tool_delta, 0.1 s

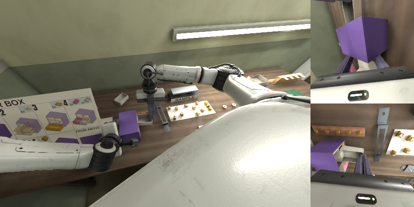R -19 488 312, 3 96 -27, 99 0 11, 2. L -189 497 257, -17 70 70, 16 72 -68, 70. Base. Camera 551, 0 76 65, 100 0 0

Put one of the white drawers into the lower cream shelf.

R497494501500500499498 L501501501500500500499 B500500500
